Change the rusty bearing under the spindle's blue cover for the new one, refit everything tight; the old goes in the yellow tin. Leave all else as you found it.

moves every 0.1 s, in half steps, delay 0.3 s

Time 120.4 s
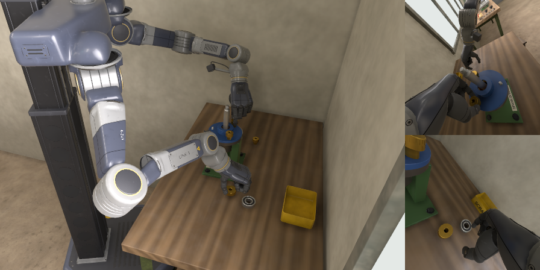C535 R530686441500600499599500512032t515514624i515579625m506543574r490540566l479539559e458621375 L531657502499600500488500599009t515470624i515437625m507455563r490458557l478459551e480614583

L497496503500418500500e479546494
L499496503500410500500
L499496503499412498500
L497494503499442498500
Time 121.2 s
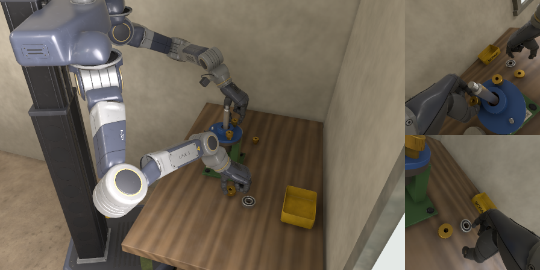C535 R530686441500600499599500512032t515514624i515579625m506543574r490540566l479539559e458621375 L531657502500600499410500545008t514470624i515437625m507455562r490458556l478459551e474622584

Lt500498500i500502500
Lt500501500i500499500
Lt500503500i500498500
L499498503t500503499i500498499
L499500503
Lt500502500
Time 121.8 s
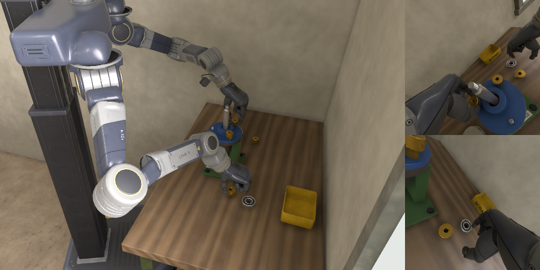C535 R530686441500600499599500512032t515514624i515579625m506543574r490540566l479539559e457621375 L531657502500600499410500544011t514471624i515435626m507455562r490458556l478459551e475622584

hold
L498500501500518500500m500501505r500502503l500501503
L496500501502554499500m500502507r500502506
L491498497502562499500t501499500m499502507
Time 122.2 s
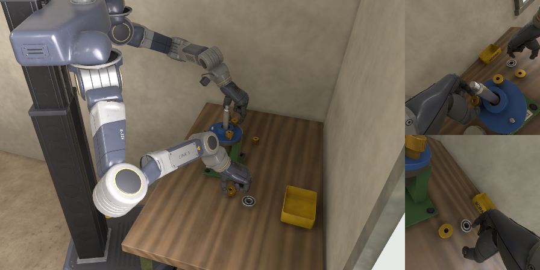C535 R530686441500600499599500512032t515514624i515579625m506543574r490540566l479539559e458621375 L531657502500600500410500545015t514474624i515433625m507455562r490458556l478459551e475622584

L479498486498536501500m499500505l501502503
L474498491m500500502r500500502l501502503
L481500519m500500502r500500502
L501500535m500500502l501500502
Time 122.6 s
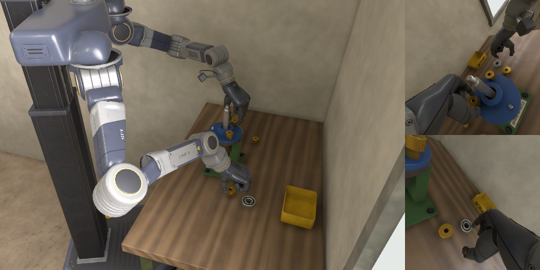C535 R530686441500600499599500512032t515514624i515579625m506543574r490540566l479539559e458621375 L530657501500600500430500571014t514474624i515432625m507457569r490460562l478460554e474620586

L528500535t500500501m500500502r500500502e497490511
L543500522i499507499m500499502l500500502
L536502495i500510499
L513498469r500500501l500500501
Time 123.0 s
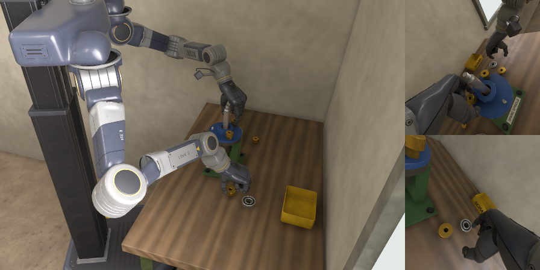C535 R530686440500600500599500512032t515514624i515579625m506543574r490540566l479539559e457621375 L528656503500600499432500573017t515474624i516425626m506457572r490460564l479461557e471621589

L484496461i500501500
L464498473i500499500
L455498495t506495499
L467498523t505494499i500499500
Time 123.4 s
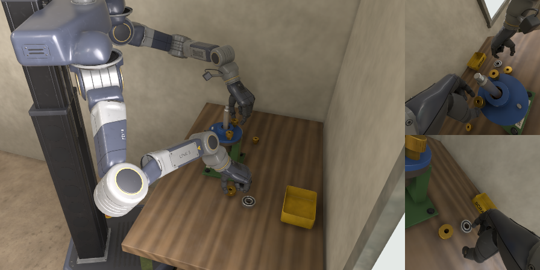C535 R530686441500600499599500512032t515514624i515579625m506543574r490540566l479539559e458621375 L534657502499600500431499572016t512476625i515434625m506457573r490460565l478461559e475619586

L494500540t501498499e479496526
L518500536
L542500527t499501500
L544502507i499509499
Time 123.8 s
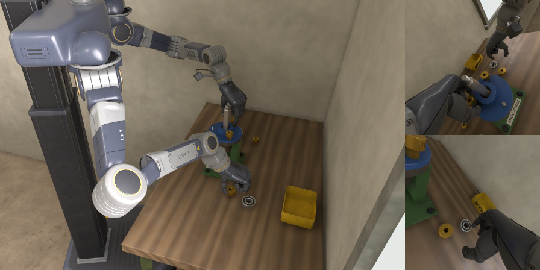C535 R530686441500600499599500512032t515514624i515579625m506543574r490540566l479539559e458621375 L527656502500600499431500573014t516473624i515431626m506456574r490460566l478461559e472621588

L519500475i499508499
L492498461i500502500m500500501
L467498468i500499500
L456498487t504496500
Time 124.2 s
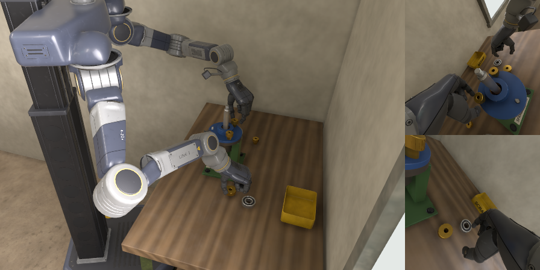C535 R530686441500600499599500512032t515514624i515579625m506543574r490540566l479539559e458621375 L534657504499600500431500573014t515474624i515433625m506456574r490460566l478461559e473619588

L463498516t505494500e478502524
L486500536t502498500
L515500539t500499500
L535500531t499501500
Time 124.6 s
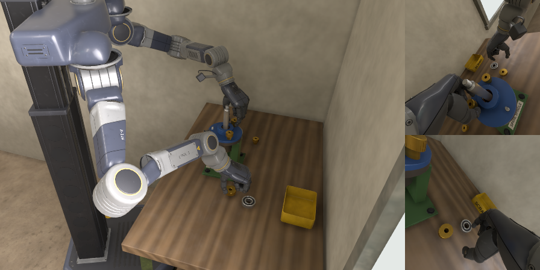C535 R530686441500600499599500512032t515514624i515579625m506543574r490540566l479539559e458621375 L528656500500600500431500573015t515474624i515433625m507456575r490460566l478461559e474620586

L545500511i499507499
L528500483i500509499
L499498463i500503500
L474498464i499500500
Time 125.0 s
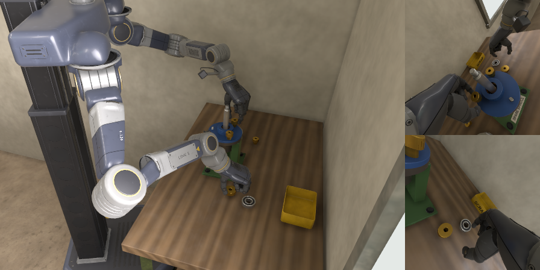C535 R530686440500600499599500512032t515514624i515579625m506543574r490540566l479539559e457621374 L532657505499600500431500573016t515473624i515429626m506456575r490460566l478461559e472620589

L454498481i500499500
L458498505t506494500i500499500e483502518
L479498534
L505500542t501499500
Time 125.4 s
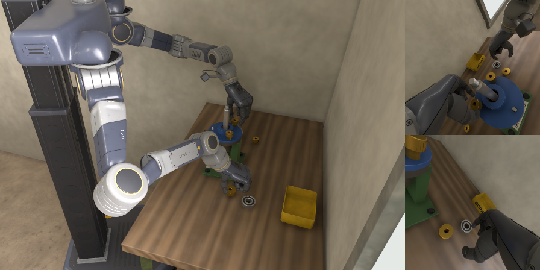C535 R530686441500600499599500512032t515514624i515579625m506543574r490540566l479539559e458621375 L531657500499600500431500572019t511479625i515433625m507456575r490460566l478461559e475619585

L531500532
L546500519i499506499
L535502491i499510499
L508498466i500504499
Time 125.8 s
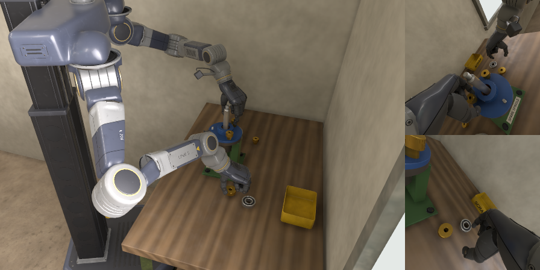C535 R530686440500600499599500512032t515514624i515579625m506543574r490540566l479539559e457621375 L528656503499600499432500573017t516473625i516425627m506456575r490460566l478461559e471620589

L480496462i500501500
L461498475i500499500e502500499
L455498497t505495499
L472498525t503495499l500500501
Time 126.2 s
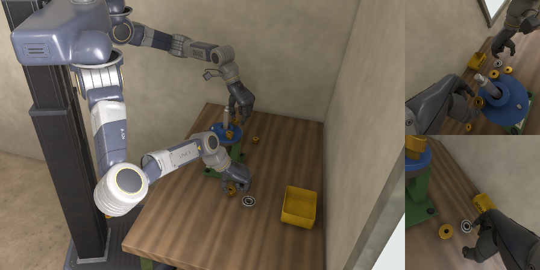C535 R530686441500600499599500512032t515514624i515579625m506543574r490540566l479539559e458621375 L534656502499600500431499572017t512477625i515434625m507456575r490460566l478461559e475619586

L499500542t501499500
L522500537t499500500
L543500522t499501500
L540502500i499510498
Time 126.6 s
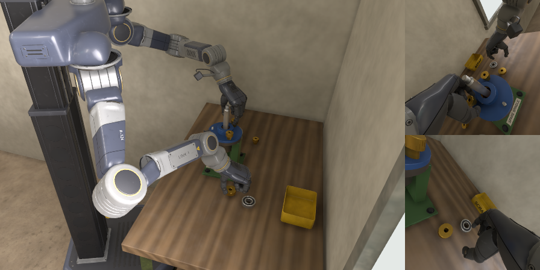C535 R530686441500600499599500512032t515514624i515579625m506543574r490540566l479539559e458621374 L527656502500600499431500573015t516473624i515431626m506456575r490460566l478461559e473620588

L516500472
L488498462i500501500
L464496472e503498497
L455498489t505496500
